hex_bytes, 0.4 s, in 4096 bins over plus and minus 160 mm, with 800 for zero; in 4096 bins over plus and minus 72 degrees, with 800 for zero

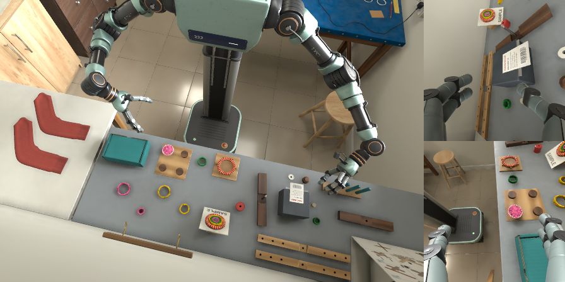R -265 949 510, 65 74 -14, -22 0 -98, 126, tips 0 -75 146, 12 74 147, -12 74 146. L 504 983 209, -69 47 -56, 10 82 56, 66, tips 0 42 146, 12 -41 147, -12 -41 147. Base. Camera 1131, 3 92 38, 100 -3 0

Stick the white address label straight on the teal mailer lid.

7FA7FF7FC8008008000008008008008008008008008008008D18F58B28008008008EE8007BD8008008448008008447FB800800800
